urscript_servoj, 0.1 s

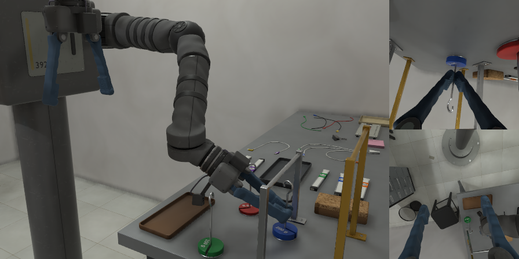R joints 106 46 -86 126 -112 118 -138, 384 -161 288, 0 0 -100, 0 100 0, 124. L joints 89 -4 -134 67 -161 71 -79, 752 16 50, 83 18 -53, -21 98 0, 2. Camera 934 -611 398, -51 82 -26, 85 53 0
servoj([1.8469, 0.8026, -1.4991, 2.2027, -1.9471, 2.0573, -2.4090]) # right
rq_move(0) # right
servoj([1.5546, -0.0691, -2.3392, 1.1635, -2.8162, 1.2306, -1.3728]) # left
rq_move(250) # left

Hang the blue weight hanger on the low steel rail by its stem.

servoj([1.5557, -0.0700, -2.3373, 1.1618, -2.8154, 1.2330, -1.3710]) # left
rq_move(255) # left
